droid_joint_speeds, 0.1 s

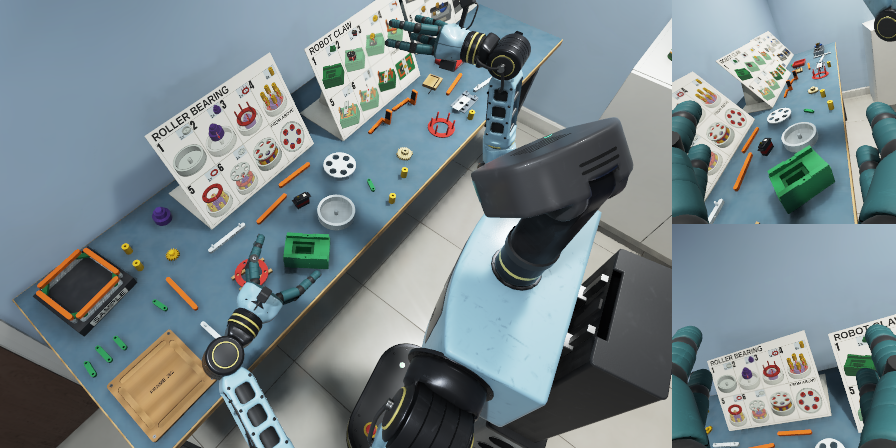R joints 9 33 55 140 -122 82 -67, 422 -447 470, 99 -5 -9, -8 -92 -39, 112, tips 19 -66 131, 19 66 131, -19 66 131, -19 -66 131. L joints 10 37 -17 111 116 -62 0, 426 55 243, 7 -99 -7, -93 -4 -35, 112, tips 19 66 131, 19 -66 131, -19 -66 131, -19 66 131. Torso joints 722. Base. Camera 130 370 1030, 27 -47 -84, -87 -49 0

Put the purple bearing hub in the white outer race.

[0.00, 0.00, -0.01, 0.00, 0.00, 0.00, 0.00, 0.00, 0.000, 0.000, 0.000, 0.000, 0.000, 0.000, 0.000, 0.000, 0.000, 0.000, 0.000, 0.000, 0.01, 0.00, 0.00, -0.01, 0.00, 0.00, 0.00, 0.00, 0.000, 0.000, 0.000, 0.000, 0.000, 0.000, 0.000, 0.000, 0.000, 0.000, 0.000, 0.000, 0.000, 0.168, 0.068, -0.54]
